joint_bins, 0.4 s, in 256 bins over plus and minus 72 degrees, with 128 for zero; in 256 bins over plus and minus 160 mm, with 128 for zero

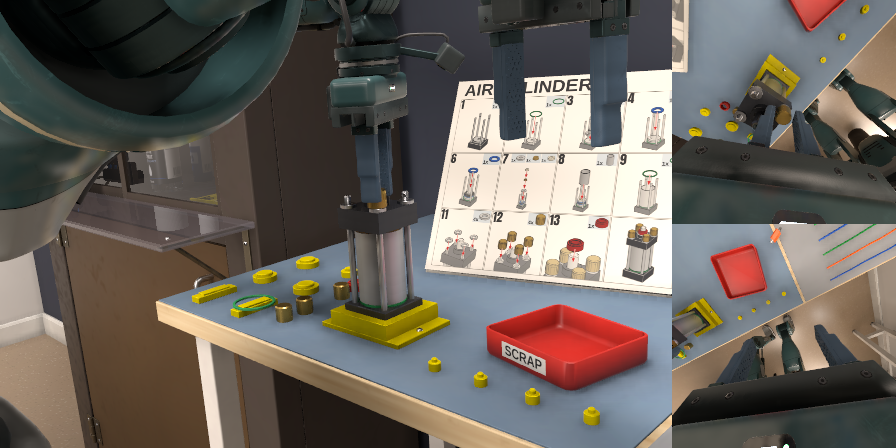R joints 127 61 -114 123 -71 88 -108, 364 -249 250, 1 -1 -100, -24 -97 0, 82. L joints 93 16 -91 96 -88 90 -166, 426 5 173, 0 1 -100, -91 -41 -1, 26. Torso joints 414. Base. Camera -113 -530 310, 65 73 -22, 73 -68 -8

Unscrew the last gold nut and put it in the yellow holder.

128 128 128 128 128 128 128 190 128 128 128 128 128 128 128 0 128 128 128 128
